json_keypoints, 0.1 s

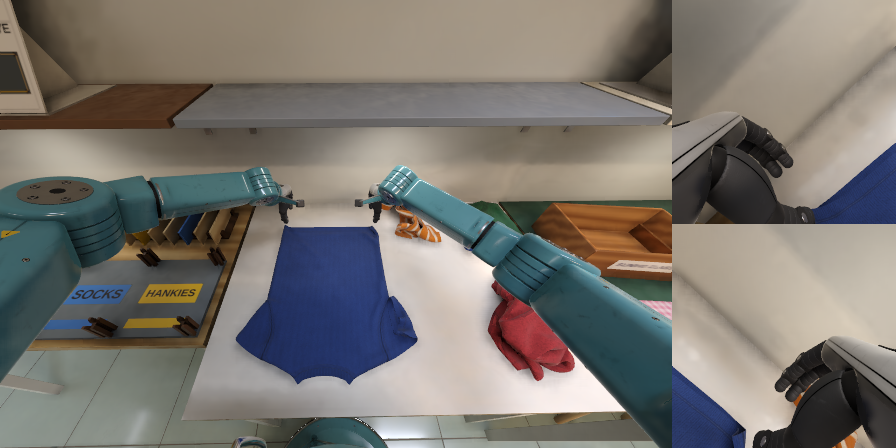R 679 -132 854, 7 0 -100, 100 0 7, 44, tips 15 17 124, 21 76 125, 4 76 125. L 680 144 855, 7 0 -100, -100 1 -7, 44, tips 15 -17 124, 21 -76 125, 4 -76 125. Base. Head -1 46. Camera 159 -1 1339, 70 -1 -72, -2 -100 0
{"right": {"points": [671.5, -131.5, 973.7, 647.4, -131.8, 851.8, 711.2, -131.7, 856.0], "thumb": [15.1, 17.2, 124.3], "index": [21.2, 76.0, 125.3], "middle": [4.1, 76.3, 125.3]}, "left": {"points": [672.1, 143.5, 974.6, 648.3, 144.1, 852.6, 712.4, 143.4, 857.1], "thumb": [14.9, -17.0, 124.1], "index": [21.4, -76.2, 125.2], "middle": [3.9, -76.3, 124.8]}, "base": [0.0, 0.0, 0.000], "head": [-0.017, 0.800]}

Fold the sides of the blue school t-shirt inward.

{"right": {"points": [667.3, -131.7, 972.8, 646.6, -134.1, 851.4, 701.3, -128.3, 854.5], "thumb": [15.1, 22.7, 123.8], "index": [21.2, 73.3, 125.3], "middle": [4.1, 73.4, 124.8]}, "left": {"points": [647.2, 136.3, 981.6, 621.9, 139.4, 860.0, 685.7, 132.2, 863.5], "thumb": [15.0, -17.3, 124.1], "middle": [3.3, -75.6, 124.5]}, "base": [-0.1, 0.0, 0.000]}
